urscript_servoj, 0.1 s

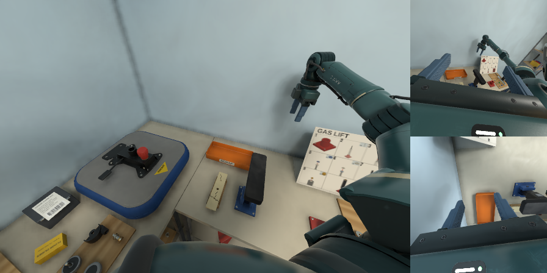R joints 84 67 -64 56 -104 105 109, 466 -593 337, -1 0 -100, -85 53 1, 62. L joints 57 55 -1 111 -53 72 -7, 378 206 653, 24 -97 -7, -96 -25 16, 110. Torso joints 505. Base. Head -21 39. Camera 111 -31 644, 73 -27 -63, -35 -94 0
servoj([1.4585, 1.1701, -1.1212, 0.9806, -1.8071, 1.8378, 1.9016]) # right
rq_move(111) # right
servoj([0.9985, 0.9544, -0.0089, 1.9363, -0.9190, 1.2596, -0.1160]) # left
rq_move(0) # left
set_torso([0.505])
set_base([0.000, 0.000, 0.0000])
set_head([-0.3614, 0.6803])

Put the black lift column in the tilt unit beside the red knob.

servoj([1.4592, 1.1708, -1.1212, 0.9875, -1.8077, 1.8406, 1.9070]) # right
servoj([0.9926, 0.9569, -0.0019, 1.9356, -0.9162, 1.2609, -0.1184]) # left
set_base([0.008, -0.007, -0.0641])
